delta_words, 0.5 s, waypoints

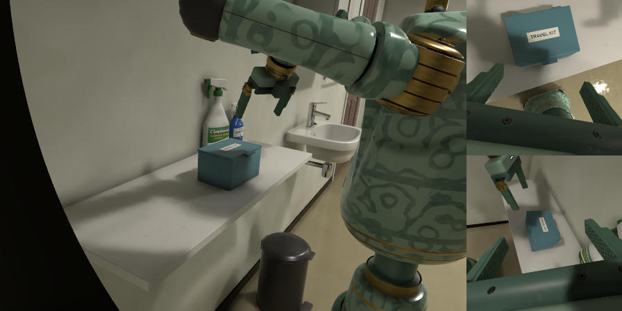R 233 37 1043, -76 46 -46, -64 -44 63, 110. L 79 166 853, -24 88 41, 86 0 51, 110. Camera 393, 2 32 95, 100 -6 0

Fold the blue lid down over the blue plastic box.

done
